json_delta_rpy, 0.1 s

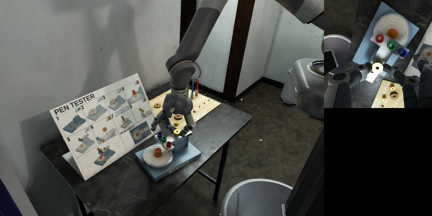R 548 139 129, 1 2 -100, 98 -18 1, 23, tips 0 -26 175, 30 95 176, 0 20 177, -30 102 174. Base. Camera 368 853 745, 27 -78 -57, -95 -32 -1

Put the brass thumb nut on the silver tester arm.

{"arm": {"rotation": {"roll": 0.0, "pitch": 0.0, "yaw": -0.7}, "grip": 0.05}}
